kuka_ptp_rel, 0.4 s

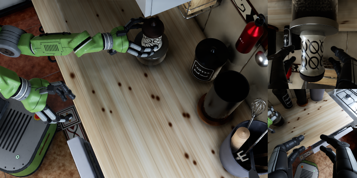R joints -27 8 88 51 117 143 -141, 570 20 265, 57 17 -81, 29 -96 0, 43, tips 18 -30 146, 18 29 146, -18 29 146, -18 -29 146. L joints 8 -7 63 58 126 59 110, 699 407 135, 75 59 -29, -62 79 0, 101, tips 18 59 147, 18 -58 147, -18 -58 147, -18 58 147. Torso joints 685. Camera 871 -202 1213, -13 34 -93, 94 35 0

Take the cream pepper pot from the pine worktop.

R: GRIP(43.6)
L: PTP_REL {A1 0.68, A2 2.71, A3 -1.27, A4 -2.03, A5 0.72, A6 -1.01, A7 0.12}
L: GRIP(90.5)
L: SET_thumb({thumb_x 0.0, thumb_y -3.6, thumb_z 0.0})
L: SET_index({index_x 0.0, index_y 5.4, index_z -0.1})
L: SET_middle({middle_x 0.0, middle_y 5.4, middle_z -0.1})
L: SET_ring({ring_x 0.0, ring_y -4.9, ring_z -0.1})
